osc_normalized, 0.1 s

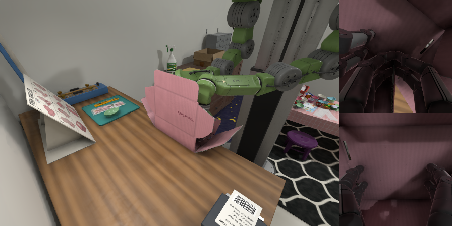R 500 -260 796, 0 0 -100, 1 100 0, 119, tips 18 -67 146, 18 67 147, -18 68 146, -18 -67 146. L 509 -127 801, 11 1 -99, -47 88 -5, 0, tips 18 4 145, 18 -5 145, -18 -8 145, -18 4 145. Base. Camera 989 162 1287, -60 -59 -54, -69 72 -1

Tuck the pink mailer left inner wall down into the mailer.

[0.000, 0.000, 0.000, 0.000, 0.000, 0.000, -0.64, 0.000, 0.000, 0.000, 0.000, 0.000, 0.000, 0.000, 0.000, 0.000, 0.000, 0.000, 0.000, -0.003, 0.000, -0.017, 0.000, 0.000, 0.000, 1.00, 0.000, 0.000, 0.000, 0.000, 0.000, 0.000, 0.000, 0.000, 0.000, 0.000, 0.000, 0.000, 0.000, 0.000, 0.000]
